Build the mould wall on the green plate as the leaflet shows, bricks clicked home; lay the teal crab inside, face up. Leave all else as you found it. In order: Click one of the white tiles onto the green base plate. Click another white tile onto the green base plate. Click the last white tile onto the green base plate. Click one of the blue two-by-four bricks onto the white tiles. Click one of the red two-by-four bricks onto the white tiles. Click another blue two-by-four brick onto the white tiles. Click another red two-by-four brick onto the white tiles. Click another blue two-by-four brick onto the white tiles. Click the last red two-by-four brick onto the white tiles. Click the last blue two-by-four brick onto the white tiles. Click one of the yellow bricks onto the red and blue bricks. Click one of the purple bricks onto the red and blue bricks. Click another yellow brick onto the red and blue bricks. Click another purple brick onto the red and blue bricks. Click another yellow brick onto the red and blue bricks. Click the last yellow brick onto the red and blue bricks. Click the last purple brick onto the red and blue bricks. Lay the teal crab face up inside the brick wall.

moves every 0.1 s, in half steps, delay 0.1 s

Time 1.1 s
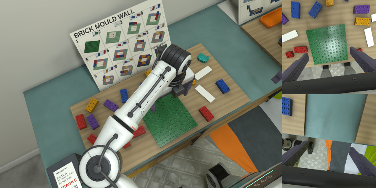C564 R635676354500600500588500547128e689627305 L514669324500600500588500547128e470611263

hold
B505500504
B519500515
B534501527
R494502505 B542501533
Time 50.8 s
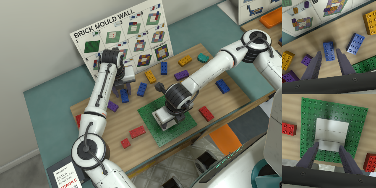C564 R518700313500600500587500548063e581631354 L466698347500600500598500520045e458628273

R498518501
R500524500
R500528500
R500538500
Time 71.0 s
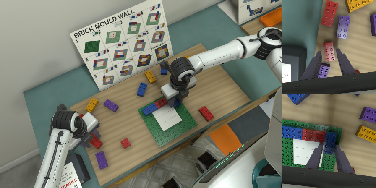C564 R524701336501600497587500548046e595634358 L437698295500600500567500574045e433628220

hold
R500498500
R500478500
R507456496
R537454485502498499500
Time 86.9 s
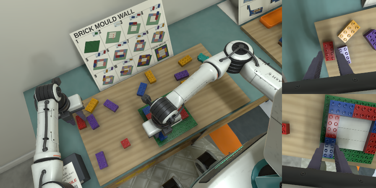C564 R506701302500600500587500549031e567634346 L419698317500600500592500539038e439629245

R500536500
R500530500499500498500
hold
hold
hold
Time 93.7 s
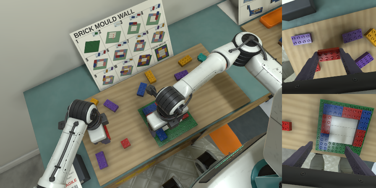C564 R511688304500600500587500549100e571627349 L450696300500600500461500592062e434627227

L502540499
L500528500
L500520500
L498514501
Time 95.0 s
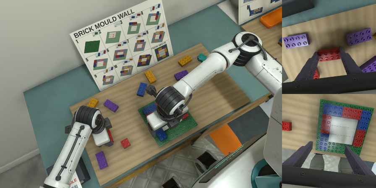C564 R511688304500600500587500549100e571627349 L450705300500600500461500592062e434630227

hold
hold
R501498502500502500478 L500496500
R506486512 L500478500
R514474529500504500500 L500462500500504500468
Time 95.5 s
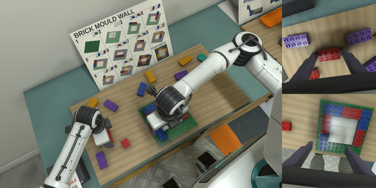C564 R511688305500600500588500548100e571627349 L450705300500600500461500592077e434630227

R529474553500506500500 L500470500500516500500
R541480571500508500500 L500488500500530500500
R544486583500508500500 L500496500498538501500
R546492587500508500500 L502496499498538501500
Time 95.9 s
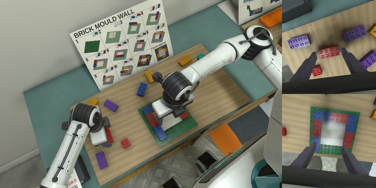C564 R516683315500600500590500544078e580625354 L450699300500600500472500596077e434629226

R546500587500508500500 L501496502500536500500
R546506587502508499500 L500498500500536500500e501494502
R546510587501508497500 L500498500500538500500
R547516584499508498500 L500496500500538500500
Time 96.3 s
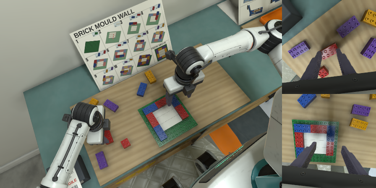C564 R526682334499600500592501539078e597626359 L450698300500600500500500600045e434628227

R546524582500508500500 L500496500500538500500
R543530581502508499500 L500496500500536500500
R539540572502508499500 L500496500500536500500
R533550560502508499500 L500498500500538500500
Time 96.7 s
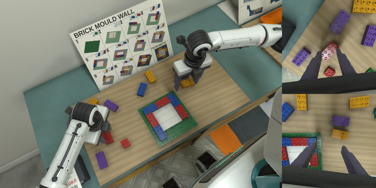C564 R536687352500600499594500533078e610629360 L450698300500600500529500596045e434628227

R520550539502506499500 L500498500500538500500
R509540518500504500500 L500498500500536500500
R503524505 L499498498500536500500e501494502
L500500500500538500500
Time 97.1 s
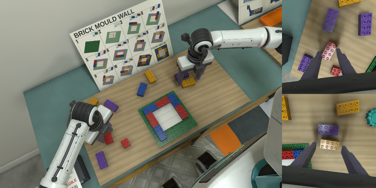C564 R541697361500600499596500529078e616633360 L450697300500600500554500584045e434628227

L500502500500538500500
L500504500500536500500
L500504500500536500500
L500504500500536500500
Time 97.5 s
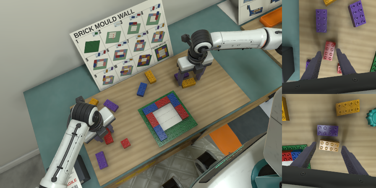C564 R541698361500600499596500529078e616634360 L450697300500600500576500565045e434628226

L500504500500538500500
L500502500500534500500
L500502500500520500500
L500500500500508500500
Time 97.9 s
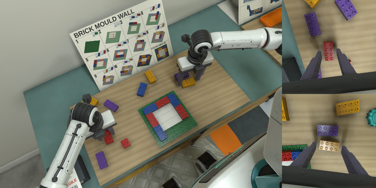C564 R541698361500600500596500529078e616634360 L450698300500600500591500542045e434628226

L500500500
hold
L500502500
L500512500
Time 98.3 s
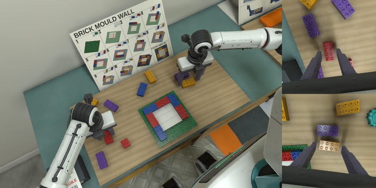C564 R541698361500600500596500529078e616634360 L450698300500600500592500539045e434629226

L500522500
L500524500e500502504
L498518501
L499508503
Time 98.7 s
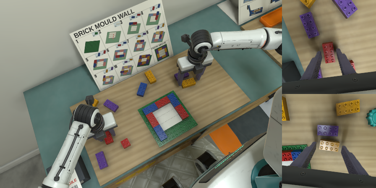C564 R541698361500600499596500529078e616634360 L450702300500600500592500539045e434629227

L500504500
hold
L500500500500500500460
L500500500500500500460
L500500500500500500460
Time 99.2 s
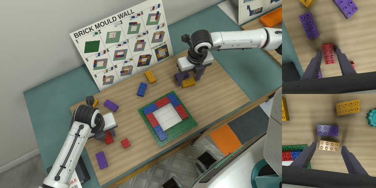C564 R541698361500600499596500529078e616634360 L450703300500600500592500539045e434630227

L500500500500500500469
L500496500
L500476500
L502456499500502500500
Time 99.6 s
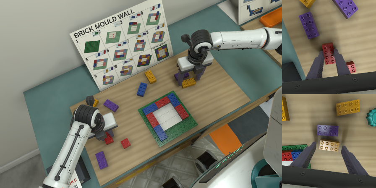C564 R541698361500600499596500529078e616634360 L450703300500600500592500539030e434630227

L516450501500514500500
L534454501500528500500
L548464502498536501500
L558476504498536501500
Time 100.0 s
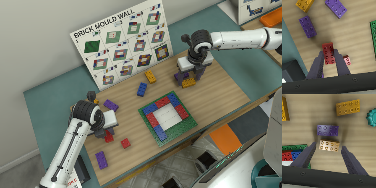C564 R541698361500600499596500529078e616634360 L453693300500600501596500529030e434626227

L561484505500536500500
L563488504500536500500e505488524
L563490504499536498500
L564492503499536498500
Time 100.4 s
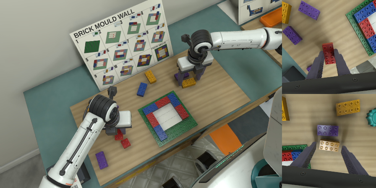C564 R541698361500600499596500529078e616634360 L466689301499600500600501502030e435624233

L564494503499536498500
L563496504500536500500
L563498504500536500500
L564498503500536500500
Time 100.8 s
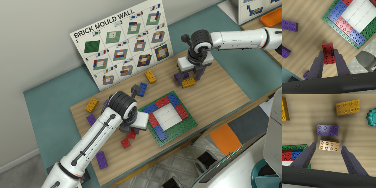C564 R541698361500600500596500529078e616634360 L480687302499600500597501474030e438623240

L564500503501536497500
L564502503501536497500
L564504503499536498500e522492543
L564504506500536500500e526494547
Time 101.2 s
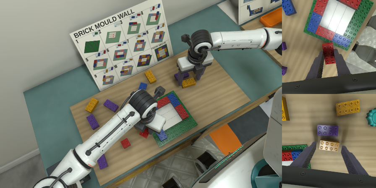C564 R541698361500600500596500529078e616634360 L494688303500600500586500449030e441623249

L563506504500536500500e528498546
L562510502500536500500
L563514504502534499500
L560518503501534497500
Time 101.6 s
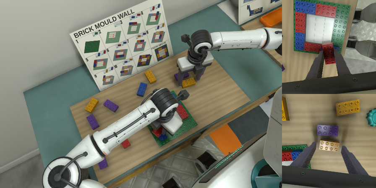C564 R541698361500600500596500529078e616634360 L508689304499600500569500427030e447622260

L547524503499532498500
L533528503500526500500
L518520500500514500500
hold
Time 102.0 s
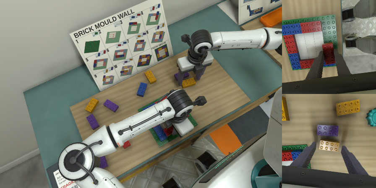C564 R541698361500600500596500529078e616634360 L518694304500600500550500414030e453625267

L500500500
hold
hold
L500506500
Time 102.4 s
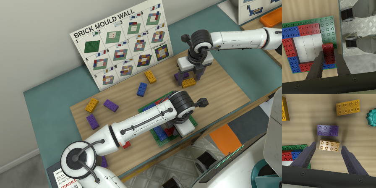C564 R541698361500600500596500529078e616634360 L519695304500600500549500413030e454626268

L500516500
L499524498
L497526499
L496520502
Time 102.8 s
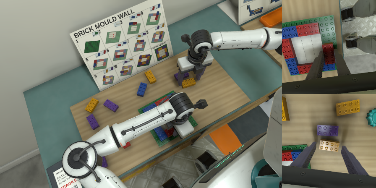C564 R541698361500600499596500529078e616634360 L519699304500600500549500413030e454628268

L497510504
L496504502
hold
hold
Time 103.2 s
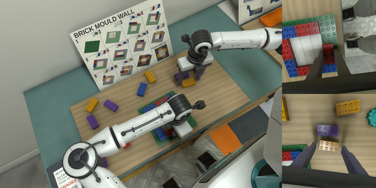C564 R541698361500600499596500529078e616634360 L518701305500600500549500413030e453629267

L500504500
L502518499
L502532499
L502534499500500500500
hold
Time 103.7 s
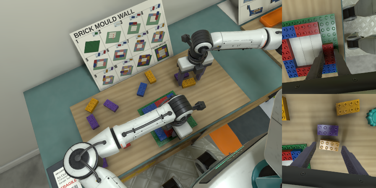C564 R541698361500600500596500529078e616634360 L518702305500600500549500413030e453630267

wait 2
L502514499
L502502499
L502498499
L502498499500500500515
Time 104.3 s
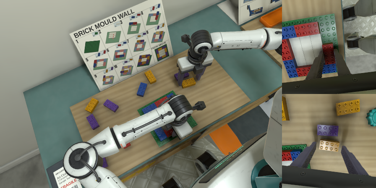C564 R541698361500600499596500529078e616634360 L518702305500600500549500413030e453630268

hold
hold
hold
hold
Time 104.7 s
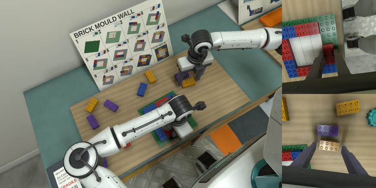C564 R541698361500600499596500529078e616634360 L519702304500600500549500413038e454630268

hold
L498496501
L498478501
L496458504500496500500
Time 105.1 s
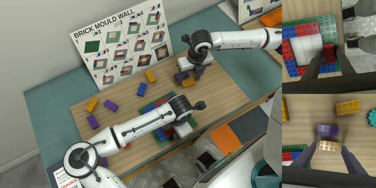C564 R541698361500600500596500529078e616634360 L518701304500600500549500413045e453630268

L480452531500484500500
L458458559499472498500e498474496
L445472577499466498500e503480501
L441484583500464500500
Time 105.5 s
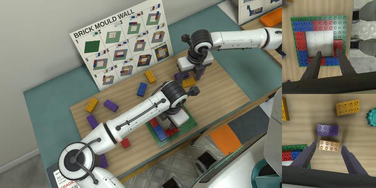C564 R541698361500600500596500529078e616634360 L512691313500600500561500421045e453625267

L441494586501464502500
L439500587501464502500
L440508584501464502500
L440514584503464501500
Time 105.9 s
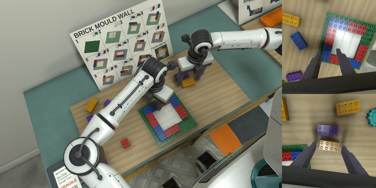C564 R541698361500600500596500529078e616634360 L499690332500600499580499440045e456624270

L443520583503464501500e534504532
L449528575503466501500
L463532555503474501500
L478536531501482502500
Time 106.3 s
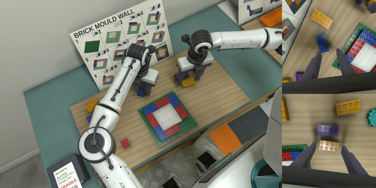C564 R541698361500600500596500529078e616634360 L488694348501600499593499463045e463626276

L489524514502490504500
hold
hold
hold
